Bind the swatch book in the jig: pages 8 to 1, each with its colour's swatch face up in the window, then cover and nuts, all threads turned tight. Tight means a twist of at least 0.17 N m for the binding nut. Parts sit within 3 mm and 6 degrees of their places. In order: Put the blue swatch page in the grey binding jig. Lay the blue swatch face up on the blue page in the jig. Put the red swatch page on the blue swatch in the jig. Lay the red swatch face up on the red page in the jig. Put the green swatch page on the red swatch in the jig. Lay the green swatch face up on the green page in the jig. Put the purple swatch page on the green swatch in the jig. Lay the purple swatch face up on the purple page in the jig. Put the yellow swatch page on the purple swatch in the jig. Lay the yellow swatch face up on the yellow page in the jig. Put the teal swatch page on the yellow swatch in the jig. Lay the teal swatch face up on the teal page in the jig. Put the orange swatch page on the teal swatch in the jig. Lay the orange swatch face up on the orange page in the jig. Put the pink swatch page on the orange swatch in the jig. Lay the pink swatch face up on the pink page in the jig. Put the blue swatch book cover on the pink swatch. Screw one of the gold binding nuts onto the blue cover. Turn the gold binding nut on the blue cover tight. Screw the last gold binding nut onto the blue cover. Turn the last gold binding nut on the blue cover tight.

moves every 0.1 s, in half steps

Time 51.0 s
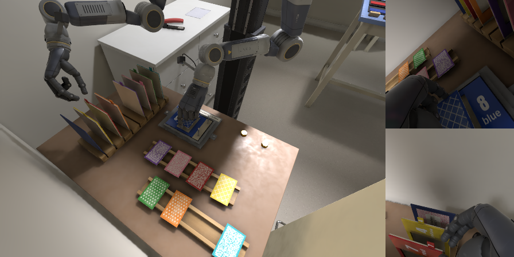C552 R410598365552581471446505416016t515531624i524562625m507563625r490540566l478539559e458572446 L496631371502600499555500584057t516503625i515405626m506457569r490459561l478460555e584585420

hold
hold
hold
L502504502
L502510502
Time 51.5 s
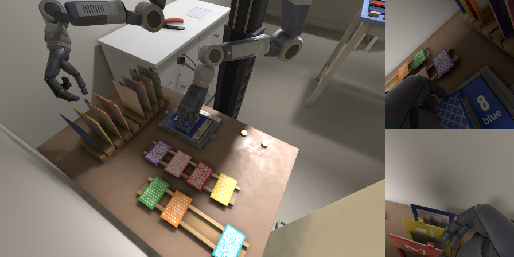C552 R410598365552581471446505416016t515531624i524562625m507563625r490540566l478539559e458572446 L496632371502600499555500584057t516503625i515405626m506457569r490459561l478460555e584585420

L502512504t499495500r500499499
L500512504500498500500t499497500i500503500
Lt500499500i500501500r499500500
Lt501501500i500499500r500501501
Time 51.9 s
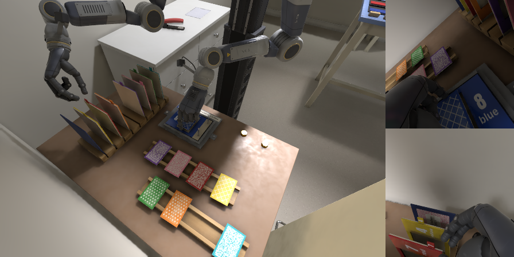C552 R410598365552581471446505416016t515531624i524562625m507563625r490540566l478539559e458572446 L496634371502600499554500584058t515503624i515405625m506457569r490459561l478460555e584585420

Lt501502500i500498500
Lt500502500i500498500
hold
Li500498500m500500502r500500502l500500502
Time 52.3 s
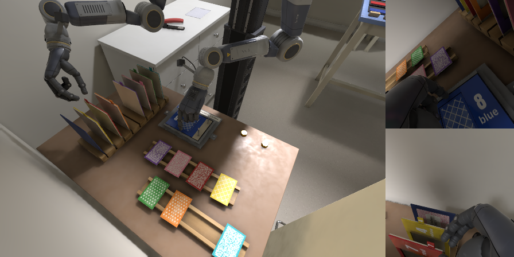C552 R410598365552581471446505416016t515531624i524562625m507563625r490540566l478539559e458572446 L495634371502600499554500584061t515506624i515402625m506457569r490460562l478460555e584585420

Lt500501500i500498500m500500504
Li500498500m500500504r500500502
Lm500500503r500500502l500500502
Lr500500502
Lm500500501r500500502
